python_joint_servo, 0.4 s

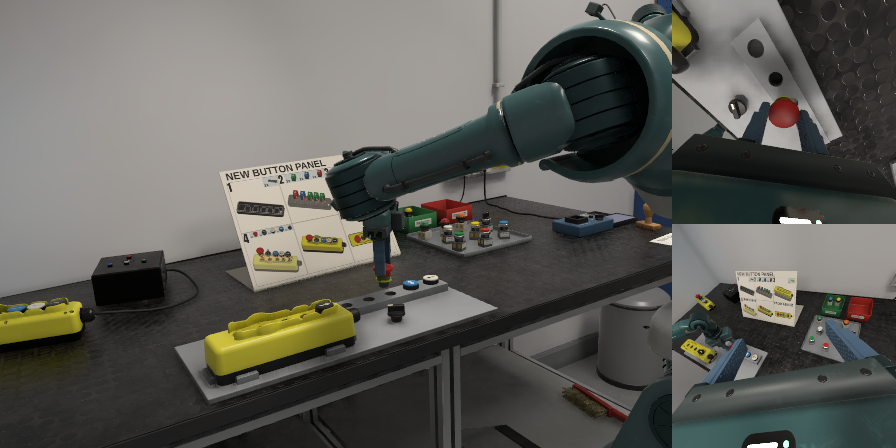R joints 23 73 13 137 -102 70 26, 428 -274 434, 82 35 -44, 39 -92 -1, 110. L joints 68 26 -76 78 -110 89 85, 528 132 93, 0 0 -100, 59 -81 1, 40. Torso joints 439. Base. Camera -307 857 459, 78 -58 -24, -60 -79 -7
right.servo_j([0.407, 1.265, 0.234, 2.383, -1.780, 1.219, 0.458])
right.gripper.move(0.110)
left.servo_j([1.186, 0.459, -1.328, 1.360, -1.921, 1.555, 1.489])
left.gripper.move(0.040)
torso.move(0.439)
base.move(0.000, 0.000, 0.000)

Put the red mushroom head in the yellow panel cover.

right.servo_j([0.411, 1.268, 0.232, 2.382, -1.778, 1.219, 0.460])
left.servo_j([1.208, 0.697, -1.287, 1.485, -1.847, 1.586, 1.375])
left.gripper.move(0.030)
